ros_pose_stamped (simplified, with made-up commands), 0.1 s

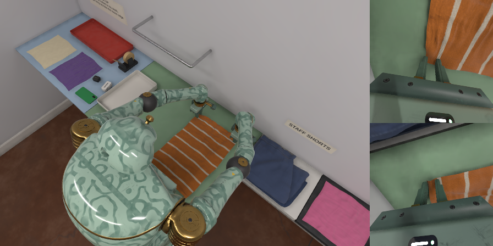R 621 -146 13, -1 1 -100, -100 2 1, 19. L 615 120 14, 0 0 -100, -100 2 0, 20. Base. Camera 17 -284 1129, 39 33 -86, 64 -77 -1
right_pose: {position: {x: 0.6205, y: -0.1457, z: 0.0135}, orientation: {x: 0.698, y: -0.716, z: -0.005, w: 0.001}}
right_gripper: {position: 0.0192}
left_pose: {position: {x: 0.6150, y: 0.1197, z: 0.0136}, orientation: {x: 0.700, y: -0.714, z: -0.001, w: 0.002}}
left_gripper: {position: 0.0201}
base: {forward: 0.0000, left: 0.0000, turn_left: 0.000}

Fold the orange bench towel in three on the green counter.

right_pose: {position: {x: 0.6211, y: -0.1457, z: 0.0099}, orientation: {x: 0.698, y: -0.716, z: -0.006, w: 0.002}}
right_gripper: {position: 0.0164}
left_pose: {position: {x: 0.6155, y: 0.1197, z: 0.0100}, orientation: {x: 0.700, y: -0.714, z: -0.002, w: 0.002}}
left_gripper: {position: 0.0171}
base: {forward: 0.0001, left: 0.0000, turn_left: 0.000}
